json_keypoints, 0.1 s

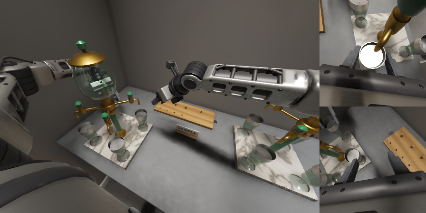R 456 186 214, 27 59 -76, 91 -42 0, 73. L 399 438 146, -24 -60 -76, -92 38 -1, 58. Base. Head 25 43. Camera 115 35 511, 66 31 -68, 42 -91 0
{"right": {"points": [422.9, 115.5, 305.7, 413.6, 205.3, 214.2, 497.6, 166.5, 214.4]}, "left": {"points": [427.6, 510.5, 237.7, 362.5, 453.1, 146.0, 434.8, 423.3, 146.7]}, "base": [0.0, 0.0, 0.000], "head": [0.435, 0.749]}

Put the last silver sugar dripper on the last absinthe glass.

{"right": {"points": [423.0, 115.7, 305.8, 413.7, 205.4, 214.1, 497.7, 166.6, 214.3]}, "left": {"points": [427.6, 510.2, 224.6, 365.2, 451.9, 132.8, 432.3, 424.2, 133.5]}, "base": [-0.2, 0.0, 0.000]}
